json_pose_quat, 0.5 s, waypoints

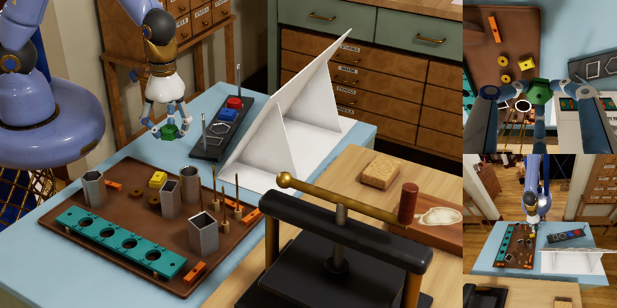R 473 77 940, 0 0 -100, 48 87 0, 39, tips 0 -29 146, 23 13 146, -24 14 146. Base. Camera 1264 -802 1660, -48 68 -56, 83 56 -3
{"arm": {"position": [0.473, 0.077, 0.940], "rotation": [0.001, -0.250, -0.968, 0.002], "gripper": 0.039, "thumb": [0.000, -0.029, 0.146], "index": [0.023, 0.013, 0.146], "middle": [-0.024, 0.014, 0.146]}, "base": [0.000, 0.000, 0.000]}

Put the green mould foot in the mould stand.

{"arm": {"position": [0.456, 0.268, 0.967], "rotation": [0.006, -0.051, -0.999, 0.001], "gripper": 0.024, "thumb": [0.000, -0.016, 0.142], "index": [0.007, 0.004, 0.139], "middle": [-0.009, 0.005, 0.139]}}
